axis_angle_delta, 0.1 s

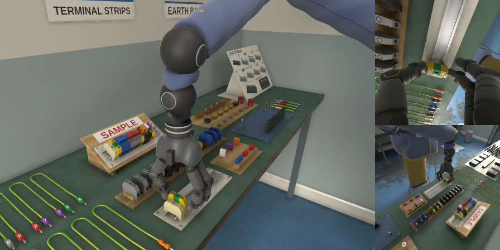R 555 -63 44, -1 0 -100, -95 -31 0, 57, tips 0 -38 177, 15 50 178, -15 33 179. Camera 203 308 473, 60 -68 -41, -75 -66 1

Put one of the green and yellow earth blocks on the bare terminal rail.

position: 0.0 0.2 -0.4; rotation: 0.94 -0.29 0.18 0.1; gripper: 4.2; thumb: 0.0 1.4 -0.3; index: 0.0 0.1 0.0; middle: 0.0 -2.2 -0.6
